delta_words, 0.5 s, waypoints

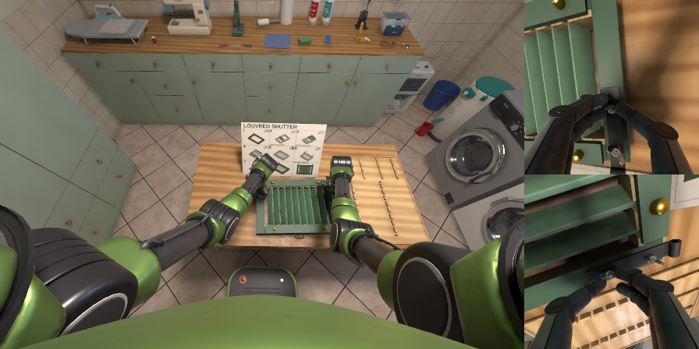R 363 930 411, 23 96 16, 18 -20 96, 12, tips 0 -16 146, 12 13 147, -12 13 146. L -13 932 405, 16 96 -24, -96 20 17, 12, tips 0 15 146, 12 -13 147, -12 -14 147. Base. Camera 998, 0 87 49, 100 0 0

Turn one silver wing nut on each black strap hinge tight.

R right 1 down 1 near 1 cw 8 close 2t500503499i500501500m500500500 L left 1 cw 8 close 3t500499500i500500500m500503500
